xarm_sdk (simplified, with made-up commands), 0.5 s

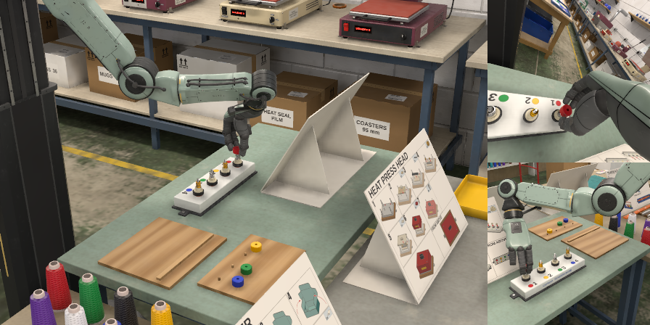R 456 338 97, 0 1 -100, -90 44 0, 31, tips 20 31 148, 31 81 150, 8 81 150, -13 49 79. Base. Camera 1587 -1248 988, -52 74 -43, 82 57 -2
arm.set_servo_cartesian([455.6, 338.2, 97.1, 180.0, 0.6, -116.0])
arm.set_gripper_position(227)
arm.move_thumb(19.6, 31.2, 148.4)
arm.move_index(30.6, 81.3, 150.3)
arm.move_middle(8.4, 81.1, 149.6)
arm.move_ring(-13.3, 48.6, 79.3)
base.move(0.0, 0.0, 0.0)

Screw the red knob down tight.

arm.set_servo_cartesian([455.8, 336.9, 97.9, 180.1, 0.1, -115.4])
arm.set_gripper_position(186)
arm.move_thumb(19.6, 34.2, 148.4)
arm.move_index(30.6, 76.3, 149.3)
arm.move_middle(8.4, 77.6, 149.6)
arm.move_ring(-13.3, 48.6, 79.4)
base.move(0.1, 0.0, 0.0)
